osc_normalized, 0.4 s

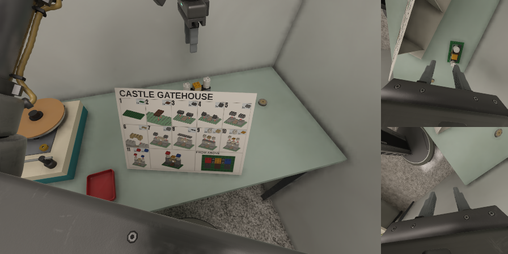R 380 -330 404, 0 0 -100, 100 2 0, 43. L 620 131 334, 0 0 -100, 87 49 0, 43. Base. Camera 120 15 626, 56 13 -82, 23 -97 0

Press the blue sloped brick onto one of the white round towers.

[0.003, 0.001, 0.002, 0.000, 0.000, 0.000, 0.22, -0.001, 0.003, 0.002, 0.000, 0.000, 0.000, 0.23, 0.000, 0.000, 0.341]
